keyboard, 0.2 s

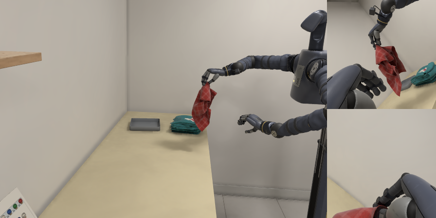R 259 314 1884, -57 82 -4, -82 -57 -5, 0, tips 15 40 125, 22 51 126, 7 52 127, -13 47 121, -27 49 109. L 448 494 1609, -42 64 64, 36 77 -53, 34, tips 15 -22 124, 21 -71 125, 4 -71 125, -12 -71 121, -27 -73 109. Base. Camera 726, 1 24 97, 100 -3 0

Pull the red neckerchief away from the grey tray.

B 53 0 0.1
